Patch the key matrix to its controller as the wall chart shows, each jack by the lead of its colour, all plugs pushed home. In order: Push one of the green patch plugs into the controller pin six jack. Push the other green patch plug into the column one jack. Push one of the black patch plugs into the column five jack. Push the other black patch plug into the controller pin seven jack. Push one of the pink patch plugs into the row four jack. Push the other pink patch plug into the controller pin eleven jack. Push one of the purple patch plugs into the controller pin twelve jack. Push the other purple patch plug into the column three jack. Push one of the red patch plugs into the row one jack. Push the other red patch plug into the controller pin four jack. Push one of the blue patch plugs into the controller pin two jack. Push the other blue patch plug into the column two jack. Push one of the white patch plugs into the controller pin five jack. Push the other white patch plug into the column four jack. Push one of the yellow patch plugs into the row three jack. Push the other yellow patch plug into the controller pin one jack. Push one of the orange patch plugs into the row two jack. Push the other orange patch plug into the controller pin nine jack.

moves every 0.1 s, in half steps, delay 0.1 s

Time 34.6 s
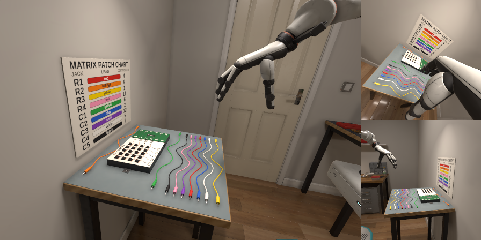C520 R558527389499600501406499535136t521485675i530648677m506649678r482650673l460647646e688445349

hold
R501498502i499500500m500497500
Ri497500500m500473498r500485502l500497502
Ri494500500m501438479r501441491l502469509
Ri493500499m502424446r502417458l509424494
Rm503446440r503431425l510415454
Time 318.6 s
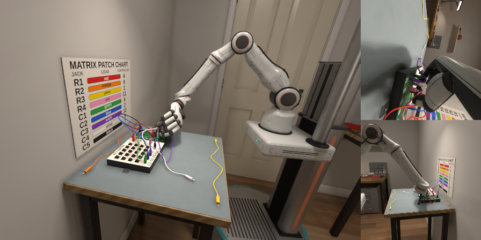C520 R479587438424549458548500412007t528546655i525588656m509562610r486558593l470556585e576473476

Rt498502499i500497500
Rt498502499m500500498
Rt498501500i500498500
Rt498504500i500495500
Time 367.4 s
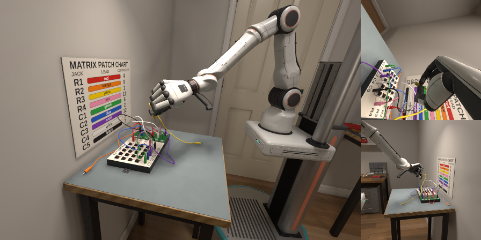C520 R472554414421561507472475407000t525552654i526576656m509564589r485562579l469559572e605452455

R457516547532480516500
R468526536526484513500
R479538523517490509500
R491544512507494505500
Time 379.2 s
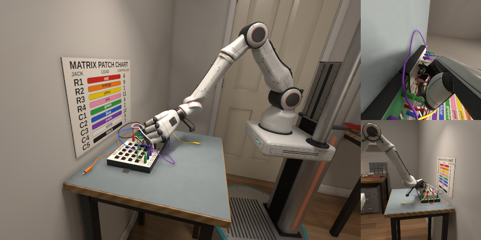C520 R465590424415552510488500401000t523555654i526581656m509562597r486558587l470556579e580468455

R505514502i502490495r500500499
R505514502
Rt503513494i502489494m500500499r500501499l501500499
hold
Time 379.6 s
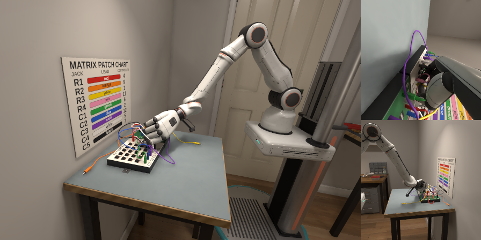C520 R465591424416553510489500401000t522555654i526580656m509562596r486559586l469557578e579468455

Rt504514493i503488493r500501499
R505508502
R504504503t504515493i502487493m500500499r500500499l500500499
R504504503t504516492i502486492
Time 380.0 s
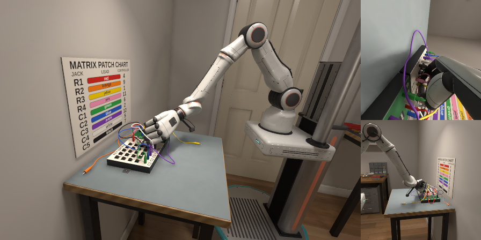C520 R465591424416553510489500401000t523555654i527580656m509563595r486559585l470557577e579468455

hold
Rt504517491i503484491m500500499r499501499l501501499
R504506503
R504510503t504518490i503483490m500500499r500501498
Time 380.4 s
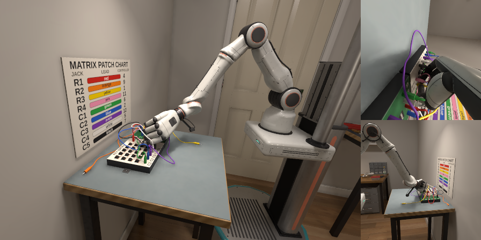C520 R465591424416553510489500401000t522556655i526580657m509563594r486560584l470558576e579468455

R505514504
R506520503t505519490i504482490m500500499l500500499
R508524502
R509528504t506520489i504481488m500500499l500500499
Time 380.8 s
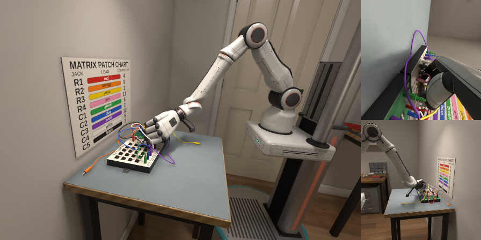C520 R465591424415552510489500401000t520556654i526580657m509563593r486560582l469558575e579469455

R509530504501498497500
R509530504t507521488i504480487m500500499r499500499
hold
Rt508523487i504479486m500500499r500501498l501501499
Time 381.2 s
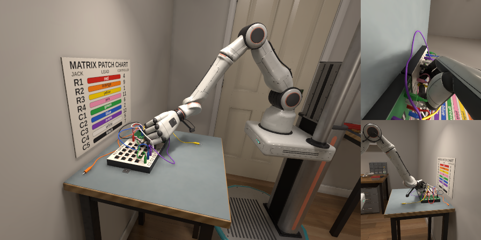C520 R465592424416554509489500401000t520556654i527580657m509564592r485560582l469558574e579469455

hold
Ri505477485m500500499
Rt508524486i505477485m500500499l500500499
hold
Rt508525485i505476484m500500499r499501499
hold
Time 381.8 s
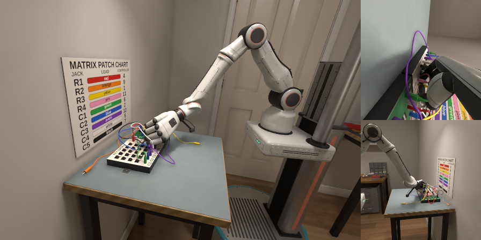C520 R466592424416554509489500401000t520556655i526580657m509565590r486561580l469559573e579469455

R506520503502498503500t507522488i504479487m500499501r500500501l500500501
R504512503t505510494i502490493m500498506r500500504l501499502
R504508503503498505500t504497499i499501498m500497511r501495508l501498506
R502504503t503493500i499505499m500500509r500498507l501497510
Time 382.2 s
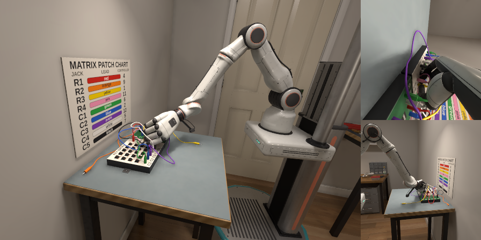C520 R465592424416554510488500401000t522555655i526580657m509563593r486561583l469558574e579469455

R501500502t503492500i499505500m500501508
R499496503500498504500t502493501i499505501m499502508r500500503l501499505
R499490503t501495501m499500507r500500503
R498482501498500505500m499500508r500500503l501500501
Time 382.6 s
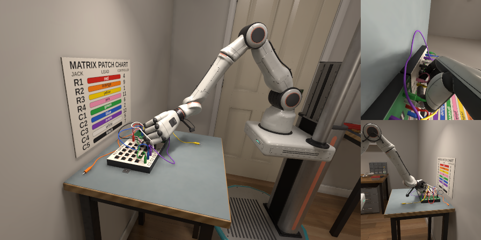C520 R465590424415552510489501401005t525548655i525586657m509563604r486558590l470555584e580468455

R498478501t500498500m500499507r500500503
R498476501m500499501r500499502
R500482500t500502499m500500497
R500492500501500502500t500505498i501496498m500500495r500500499l500500499
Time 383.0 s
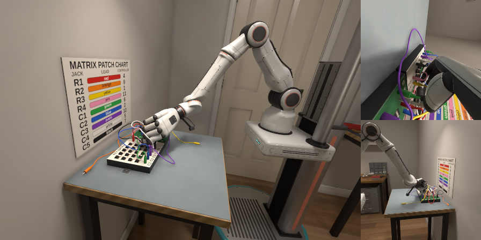C520 R464586424414551510489500401006t525547654i525586657m509562608r486557593l470556584e581466456

Rt500509497i501493497m500499495r500500496l500500496
Rt500510497i501491496m500499495r500500496l501500496
Ri501494498m500500495r500500496l501501496
Rt499494503i499505503m500501503r500500503l500500503
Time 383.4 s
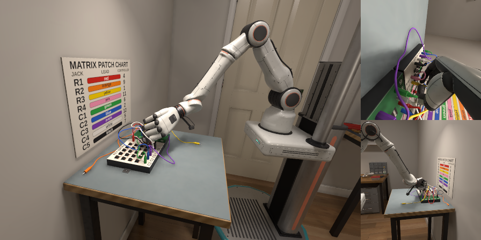C520 R464586424414550510489500401000t525556652i526579653m509561601r486557589l470556580e581466456

Rt499491504m500500503r500500503l500500503
Ri498507503m500500503
R500496500t500498501m500501502r500500502l500500502
R500492500i500501500
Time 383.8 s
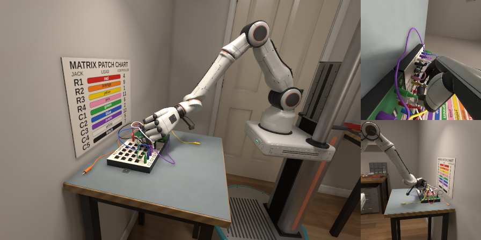C520 R464586424414550510489500401004t524547655i525586657m509561604r486557592l470556584e581466455

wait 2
Ri500499500
hold
R503496501t500503500i500497500
Rt500505500i500494500
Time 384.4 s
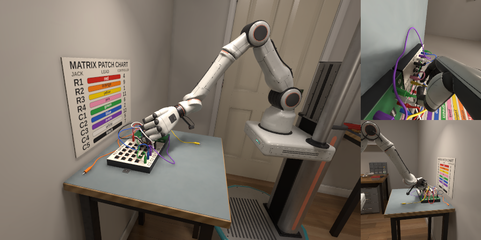C520 R464585423414550510489500401004t524549655i525585657m509562605r486557593l469556585e582466455

hold
Rt500504499i501494499
Rt500503499i501494499
Rt500504500i501494500
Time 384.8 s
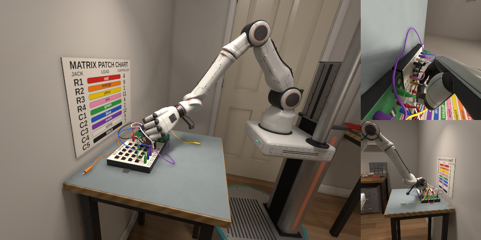C520 R464585423414550510489500401000t524555654i526578657m509562605r486557593l469556585e582466455

Rt500503500i500495500
R501502502t500502499i500497499
R501506502t501504497i501495497m500500498r500500498l501500498
R503510501m500500497r500500497l501500497
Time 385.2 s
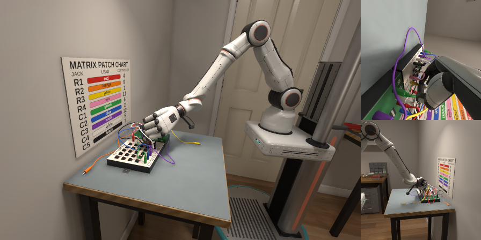C520 R464585423414550510489500401000t524555655i526576657m509562605r486557593l470556585e582466455

R504514503m500500497
R505518502499500498500m500500498
R505520502m500500498
R508522502501500497500t502505499i501495498r499501499l500500499
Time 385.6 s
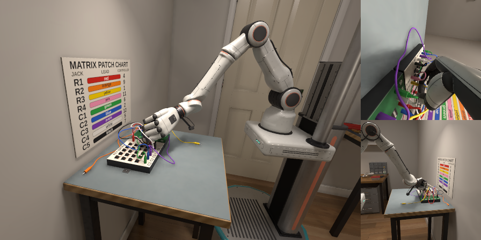C520 R464586423414550509489500401000t523555654i527575657m509562602r486557591l470556582e581467455

R508528502
R508530502500500496500t502507498i501494497m500500499r500501498l500501498
R508530502
R506526503t505505499i501494497m500500498
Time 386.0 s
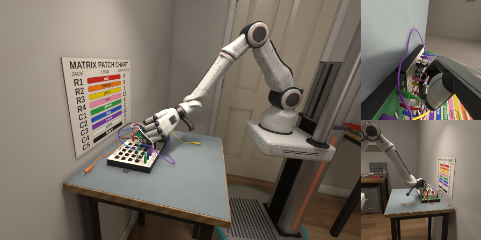C520 R465588423414551509489500401000t519555654i526576657m509562600r486558589l470557580e580467455

hold
Rm500499500l501500501
hold
Ri501495498r500500501
R502516503t506499506i500501504m499500502r500499502l500499501
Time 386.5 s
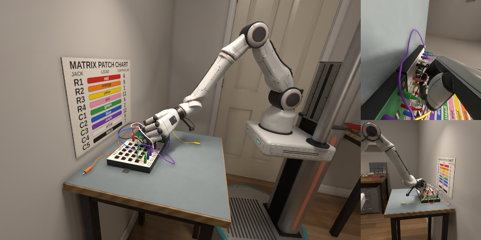C520 R465588423414551509489500401000t517555654i526577657m509562600r486558589l470557581e580468455

R501506502t500483517i497515513m499500503r500500503l500499502
R499490503500500500500t502471521i495532519m500500503r499500503l500500503
R497466502500500504500t500471515i496528513m500500503r499500503l500500503
R509452500500500500500t503483506i498522506m500500503
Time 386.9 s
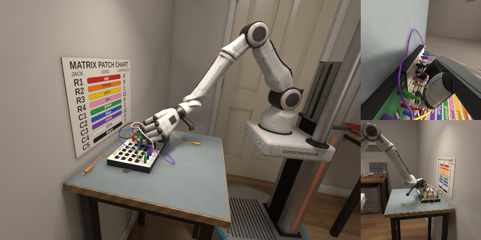C520 R464586423414551509489500401033t519528674i522604676m509561604r486558592l470556584e582466456

R520452498499500494500i499515502
R533452498498500488500t501496500i499511502
R546454497498500480500t500497500
R550454495497500474500i501496500
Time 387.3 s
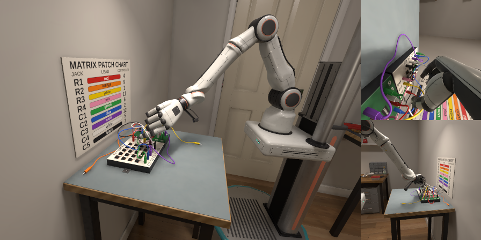C520 R473575422420560508490500401049t522520676i521620679m509561606r485558593l469556585e593458456

R550456495497502470500i501494499
R547458499497502470500i501495499
R544458501495500471500
R542456502495500471500i500499500
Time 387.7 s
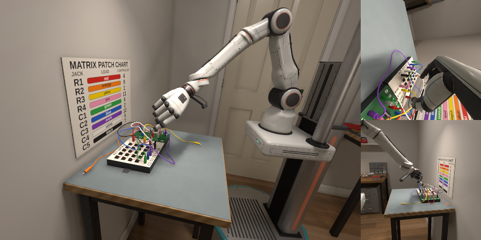C520 R483568421433574506490499401047t521519676i522614678m509561606r485558593l469556585e605452457

R540452503496502472500
R543442511494502473500
R544430521492502473500
R549426530490504469500
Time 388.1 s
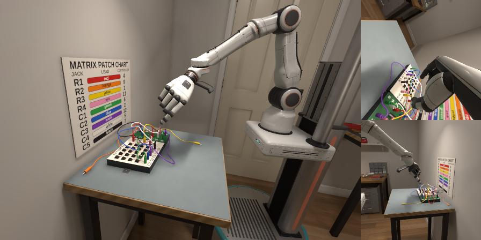C520 R493556423449586503488497401046t522519676i522613678m509561606r485558593l469556585e614448459

R555434538489504465500
R558456543490504457500
R559482545489504451500
R557514544490504449500
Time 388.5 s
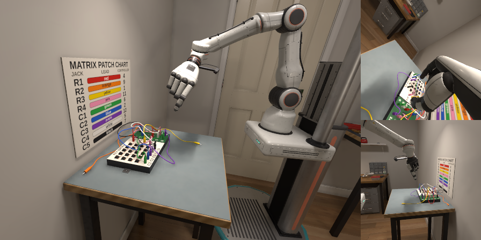C520 R509547432480598496483492402046t522519676i522613678m509561606r485558593l469556585e618447462

R557542544493504447500
R551568538493502447500
R546584534494502448500
R543594531496502452500
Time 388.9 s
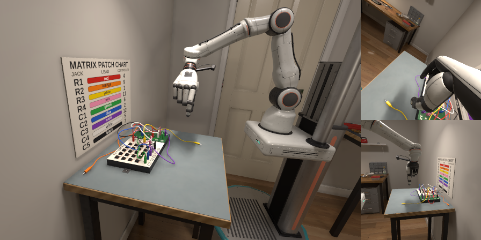C520 R521562440518598491479495402046t522519676i522613678m509561606r485558593l469556585e604452465

R538596527497502458500
R533600523497500463500
R527600519498500467500
R519590514500500475500
